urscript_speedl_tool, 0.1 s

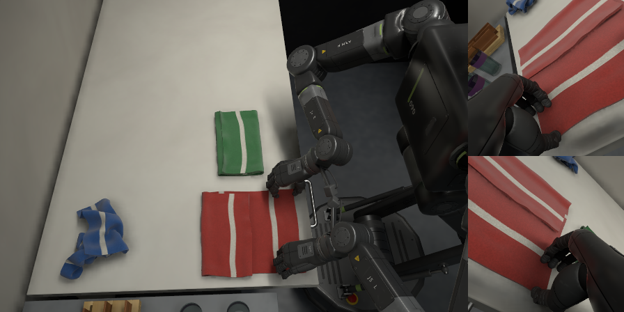R 109 1012 532, -3 100 0, -100 -3 -2, 38, tips 15 20 124, 21 73 125, 4 73 125, -13 74 121, -28 76 109. L 117 1012 329, -2 100 0, 100 2 2, 38, tips 15 -20 124, 21 -73 125, 4 -73 125, -12 -73 121, -27 -76 109. Base. Camera 1833, -3 84 55, 100 4 0

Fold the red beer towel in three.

speedl(in_tool([-0.001, 0.000, 0.014, 0.00, 0.00, 0.00]), a=5) # right
rq_move(154) # right
set_thumb([0.000, 0.000, 0.000]) # right
set_index([0.000, 0.000, 0.000]) # right
set_middle([0.000, 0.000, 0.000]) # right
set_ring([0.000, 0.000, 0.000]) # right
set_little([0.000, 0.000, 0.000]) # right
speedl(in_tool([-0.002, 0.003, 0.015, 0.00, 0.00, 0.00]), a=5) # left
rq_move(154) # left
set_thumb([0.000, 0.000, 0.000]) # left
set_index([0.000, 0.000, 0.000]) # left
set_middle([0.000, 0.000, 0.000]) # left
set_ring([0.000, 0.000, 0.000]) # left
set_little([0.000, 0.000, 0.000]) # left
set_base([0.000, 0.000, 0.00])
